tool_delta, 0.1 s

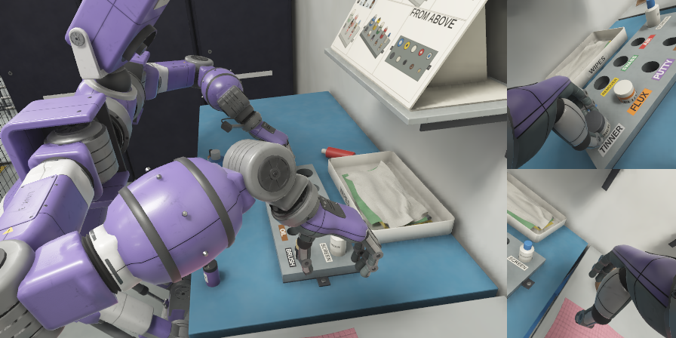R 88 419 396, 0 100 0, 99 0 16, 63, tips 15 8 124, 21 86 125, 4 85 125, -12 86 122. L 21 543 884, 4 100 -3, -96 4 27, 31, tips 15 -22 124, 24 -69 126, 7 -68 125, -10 -43 56. Base. Camera 597, -4 52 85, 100 8 0

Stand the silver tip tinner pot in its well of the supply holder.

R500500500t500500500i500500500m500500500r500500500 L500500505500500500485t503486497i498510497m500505498r500500500 B500500500
